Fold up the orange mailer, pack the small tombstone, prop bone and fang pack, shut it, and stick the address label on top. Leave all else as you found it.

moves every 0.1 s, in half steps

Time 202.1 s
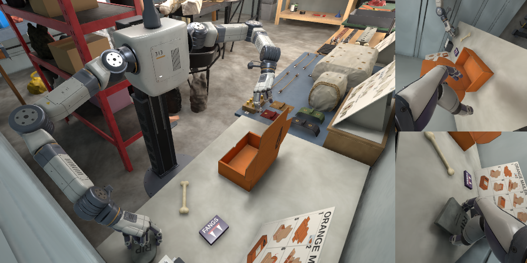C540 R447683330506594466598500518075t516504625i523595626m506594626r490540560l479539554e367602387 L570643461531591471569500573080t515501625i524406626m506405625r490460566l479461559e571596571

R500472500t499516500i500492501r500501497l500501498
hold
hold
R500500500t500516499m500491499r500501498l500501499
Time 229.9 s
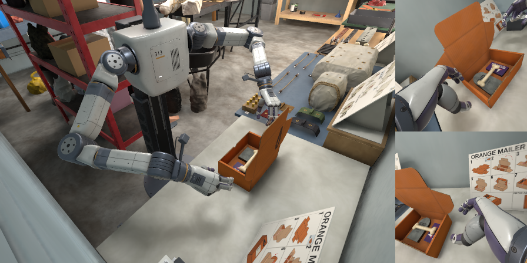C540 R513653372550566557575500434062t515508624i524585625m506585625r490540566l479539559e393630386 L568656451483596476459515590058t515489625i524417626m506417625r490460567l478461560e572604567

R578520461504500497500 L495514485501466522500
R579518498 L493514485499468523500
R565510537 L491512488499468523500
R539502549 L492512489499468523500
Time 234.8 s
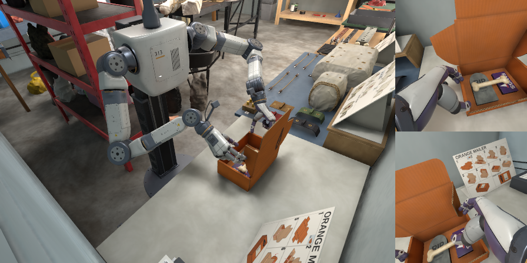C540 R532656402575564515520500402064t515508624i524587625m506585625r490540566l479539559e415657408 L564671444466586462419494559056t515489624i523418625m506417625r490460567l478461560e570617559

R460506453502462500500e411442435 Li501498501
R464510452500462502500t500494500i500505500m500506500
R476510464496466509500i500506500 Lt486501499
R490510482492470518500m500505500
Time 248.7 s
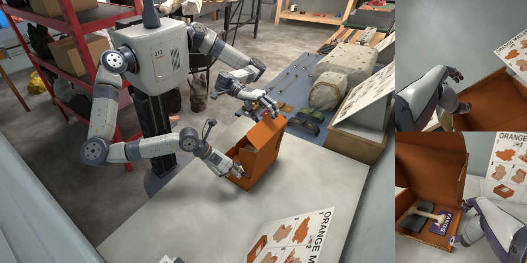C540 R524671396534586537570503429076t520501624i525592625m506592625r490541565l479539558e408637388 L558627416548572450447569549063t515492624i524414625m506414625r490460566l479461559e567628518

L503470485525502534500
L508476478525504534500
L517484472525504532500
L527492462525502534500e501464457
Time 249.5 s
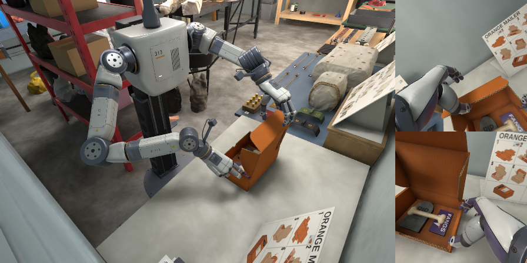C540 R524671396534586537570503429076t520501624i525592625m506592625r490541565l479539558e408637388 L563621405504598481428515567064t514493624i524414625m506414625r490460566l479461559e567615501

L518532468523500530500
L499550486520500527500t501498500
L484562503517500521500
L470564523t502497500
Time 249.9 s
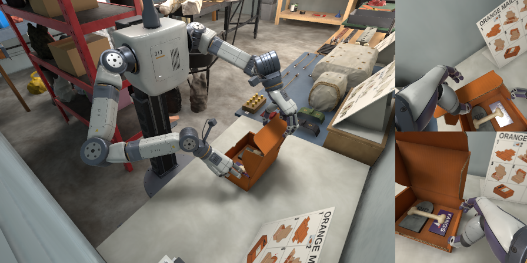C540 R524671396534586537570503429076t520501624i525592625m506592625r490541565l479539558e408637388 L563629402484599496427492568063t515493624i524414625m506414625r490460566l479461559e564616495

L462558534503500504500
L458556542
L458556542t500500501e502536538
L459556539500500498500t499501500
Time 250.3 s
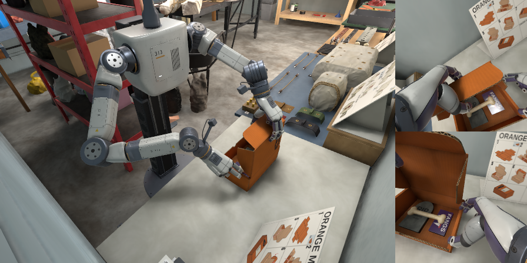C540 R524671396534586537570503429076t520501624i525592625m506592625r490541565l479539558e408637388 L554639410484599496427491568066t516493624i524413625m506412625r490460564l479461559e564624502

L459568537497500496500
L464580534495500495500t500493500i499505500
L469592529492500491500t500484500i499508501m500507500r500499500l500499499
L478600521489500488500t501476499i499513500m499512499r500499499l501500497
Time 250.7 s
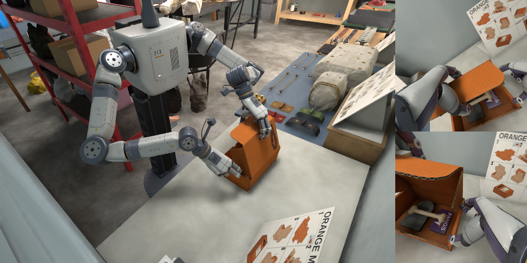C540 R524671397534586537570503429073t520504624i524593625m506592625r490541565l479539558e408637388 L546645417495599487427506568074t515497624i524409624m507408625r490461563l479461559e564630510

L486598513487500488500t501470498i499518500m499517499r500500497l501500497
L496586503496500499500t501469498r500500497l501499497
Lt501472498r500500497l501500498
L516558487512500516500t502474498i498517500m499516499r500500497l500500498
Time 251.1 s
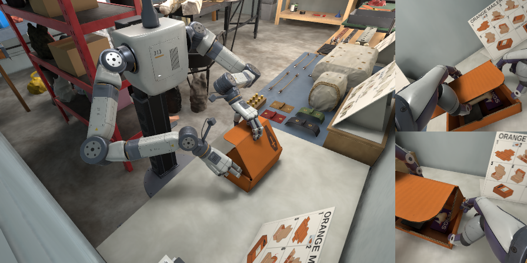C540 R524671397534586537570503428072t521506624i524595625m506592625r490541565l479539558e408638388 L543650420508596474429524566071t513494623i525408624m507407624r490459562l479460555e562636517

Lt503476499r500500497l500500498
Lt503478500i498517501m499516500l500500498
L514548487t503480500i498516501r500500497l500499498
Lm499516500r500500497l500499498
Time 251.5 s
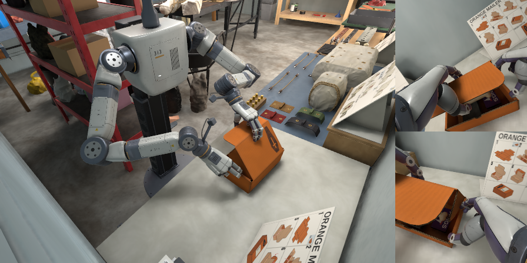C540 R524671397535586537569503428071t522507624i524595625m506592625r490541565l479539558e408638388 L543651420507596474430524567073t513494623i524407625m507406624r490458561l479460553e562636518

L512536489513498512500t502481500i499515501m499515500r500500497
L507516492508498507500r500500497l500499499
L504494499504498501500t501491501i499508501m499508501r500500499
L499474506499500494500t500501500i499500500m500501500r500500502l500500501e507486496
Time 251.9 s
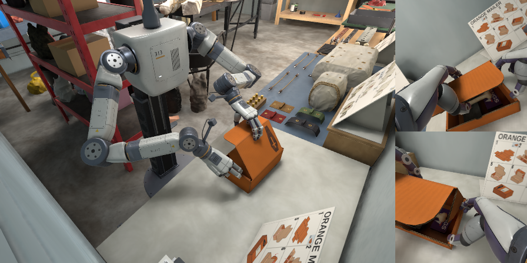C540 R525671396535586537569502428073t522504624i524591625m506592625r490541565l479539558e408638388 L543649421510596472430526567070t513492624i525407625m507405625r490458559l478459552e562636519

L495456517496502489500t500502500i500501500r500500502e513480501
L495442524490502484500e515478505
L496446527487502478500t502488501i499507501m499505501r500502505l501502506
L495458526484500475500t503479499i499511501m499509500r500501502l501501504
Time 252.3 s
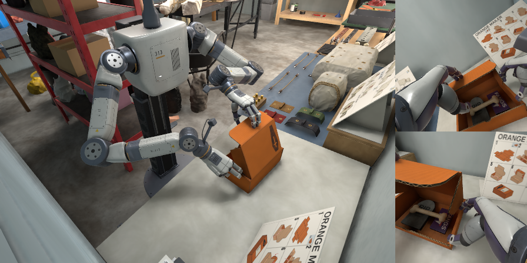C540 R524671396535586537569502428073t522504624i525591625m506592625r490541565l479539558e408638388 L542639426522591465436541565062t514487624i524411625m506409625r490459563l479461556e565633520

L495474526482498471500t502484499i499508500m499507500r500500499l501500501
L495484526478496472500t501488498i500508499m500508499r500500497
L495492526477496470500t499510501i500503500m500504501r500501503l500501503
L495494524475496470500m500505500l500501504
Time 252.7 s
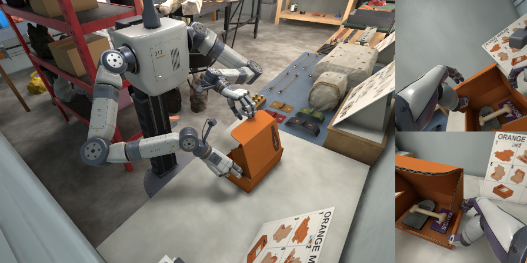C540 R525671396535586537569502428073t522504624i525591625m506592625r490541565l479539558e408638388 L541634431541578453445562556045t515479624i523420625m506418625r490460564l479461557e564634524

L495494524477496470500r500500502l500500502e497510525
L495494524477496470500r500500501l500500501e497508523
L498496519481496475500t500502500e498506519
L500500508m500500501r500500501
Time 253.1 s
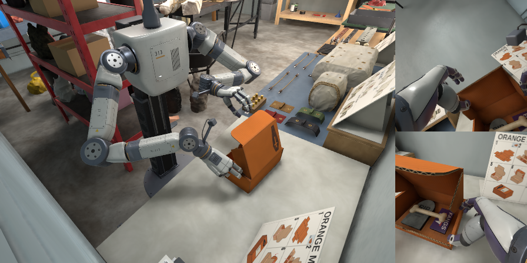C540 R525671396535586537569502428073t522504624i525591625m506592625r490541565l479539558e408638388 L540632435554563444456578545051t515486624i523420626m506420625r490460565l479461559e564636529

hold
hold
hold
L507504494495500495500t500499500i500501500m500501500
R500524500 L511506492490500490500t501494500i500503500m500503499r500500499
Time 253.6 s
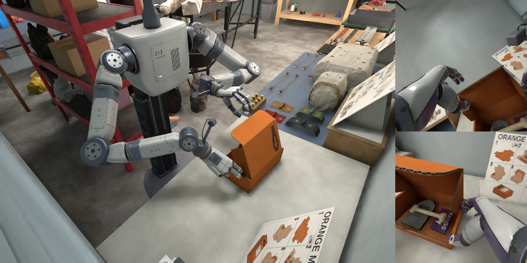C540 R524671396535586537569502428073t522504624i525591625m506592625r490541565l479539558e408638388 L541632435556560443458580543051t515487624i523420626m506420626r490460566l479461559e563637530

R500526500 L512510489487500486500t500495500i500505500m500505500r500500501
R498528500 L510510488487500486500t500496500i500503500m500503500r500500499
R498528502 L512510487485500487500t500490499i500506499m500506499r500500498l500499498
L512510487485500487500t500496500i500506500m500505500r500500501l501500500
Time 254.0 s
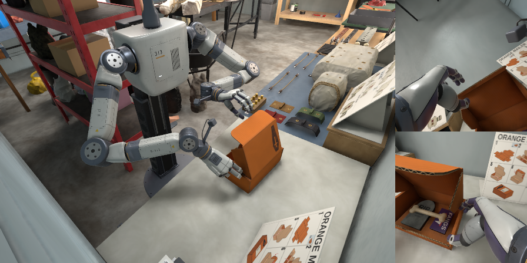C540 R525671396536586537569502428073t523503624i525591625m506592625r490541565l479539558e407638388 L542633433561550439465586536042t515481624i523424626m506424625r490460566l479461559e563638532

L516510487487500488500t500497500m500505500r500500501
L517510484490500490500t500498500m500501500l500500501
L522510479492500493500t501490498i500505499m500504499r500500498l500499498
L523512475495500495500t500497500i500506500m500505500r500499500l500500501e505494493
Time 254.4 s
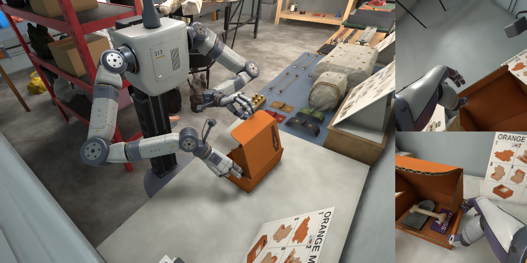C540 R525671396536586537569502428073t523503624i525591625m506592625r490541565l479539558e407638388 L545634430565539434472592528028t515474624i523431625m506430625r490460566l479461559e562638532

L525512472497500496500t500498501r500500501l500500501e506492491
L523512475497500496500t499500501i500504500m500504500r500500501e504494491
L519508482497500496500t500497501i500503500m500504501
Lt500498500m500501500
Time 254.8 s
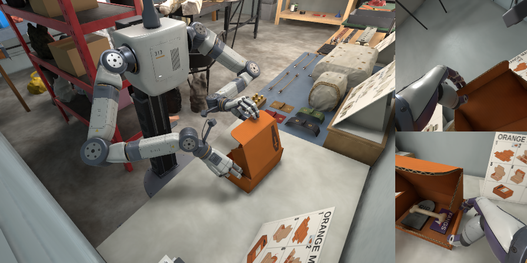C540 R525671396536586537569502428073t523503624i525591625m506592625r490541565l479539558e407638388 L549635426566535434475593526019t515471624i523437625m506436625r490460566l479461560e563637530

L505504495t501492498i500505499m500504499r500500498l500500499
Lt500495500i500505500m500505500r499500500l501500500
L505504495498500500500i500505500r500500501
Lt499498501i500504501m500504501r500500501
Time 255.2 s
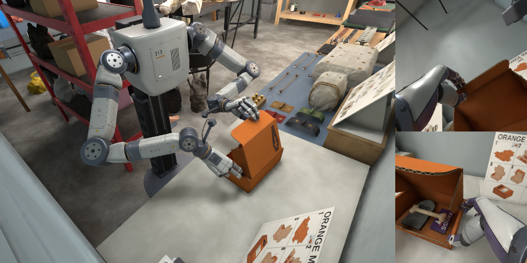C540 R525671396536586537569502428073t523503624i525591625m506592625r490541565l479539558e407638388 L550635426566535433476594525009t516465624i524442625m506441625r490460566l479461559e563637530

Lt499496500i500505500m500505500
L507504492500500498500t500495500i500506500m500506500
L525510474497500495500t500495500i500503500m500506500
L544518456492500491500t500498499i500502499m500503499
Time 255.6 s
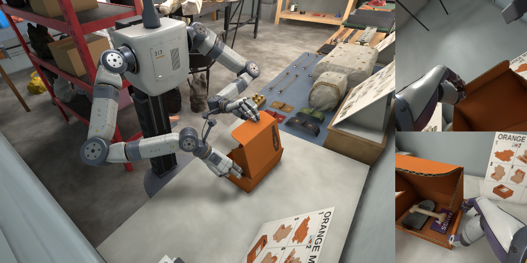C540 R524671396536586537569502428073t523504624i525591625m506592625r490541565l479539558e408638388 L551636424566532433477595523001t515462625i524446626m506446626r490460566l479461560e563637530

L554526444490500492500t501492497i499506498m500503498r500500499l500500499e501496473
L556532443492500493500t502484493i498509496m500507495r500500497l500500497
L556538443495500495500t502480492i497512495m499510495
L554546444497500496500m499511494r500500497l501500497
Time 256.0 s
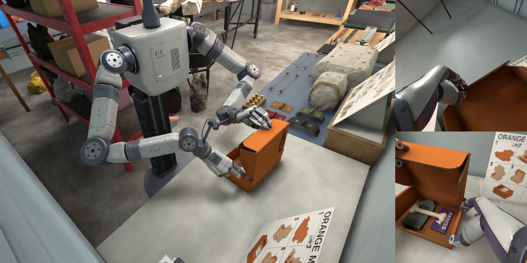C540 R524671396535586537569502428072t523504624i525592625m506592625r490541565l479539558e408638388 L561639414568523431484597516001t516460624i525444626m507443626r490460564l479461557e563637524

L550552447500500498500t501483493i496515494r500500497
L547554451502500500500i496515495r500500497l501500498e489504466
L532550467504500501500t502485494i495516494r500500497l500500498
Lt501488495r500500497l500500498
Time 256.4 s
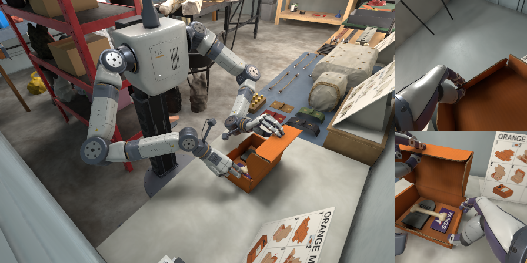C540 R524671396535586537570502428072t523505624i525593625m506592625r490541565l479539558e408637388 L570642406570517430488599511000t516452621i526437628m507437628r490460560l479461555e561637517

Ll500500498
Lt501492496r500499498l500499498
hold
Ll500499499
Lr499499499l500499499
hold
Lr500499499l500499499
Lr500499499
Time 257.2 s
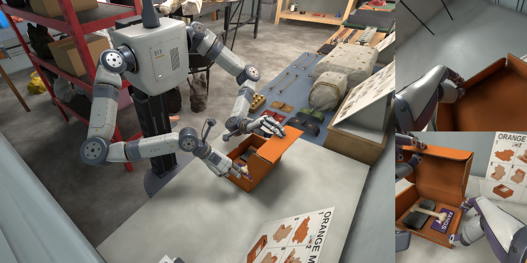C540 R524671396535586537570502428072t523505624i525593625m506592625r490541565l479539558e408638388 L570642406570517430488599511000t516450621i525435628m507435628r490458556l478458551e561637517

hold
Lr500499499
hold
L504534497507502505500t501496498i499512497m499511496
L502524500505502503500t500499500i500501500m500501500r500501500
L500514500502500502500t500502500i499498500m500498500
L498500500t500505501i499498499m500498499
